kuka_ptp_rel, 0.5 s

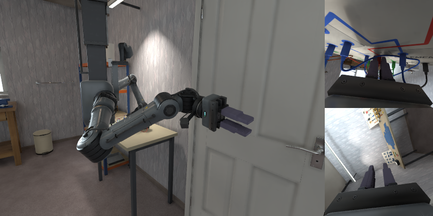R joints -29 69 62 99 -25 -70 1, 382 -848 1233, 31 -94 -16, 19 22 -96, 25. L joints -59 137 4 113 -70 29 -66, 185 494 858, -75 21 -63, -27 -96 0, 11. Torso joints 354. Base. Camera 61 -1154 1355, 31 93 -20, 95 -31 2

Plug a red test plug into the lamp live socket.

R: PTP_REL {A1 -0.03, A2 0.04, A3 0.03, A4 -0.08, A5 0.04, A6 0.06, A7 -0.04}
L: PTP_REL {A1 -0.05, A2 0.03, A3 0.06, A4 0.03, A5 0.04, A6 0.02, A7 0.08}
L: GRIP(25.2)
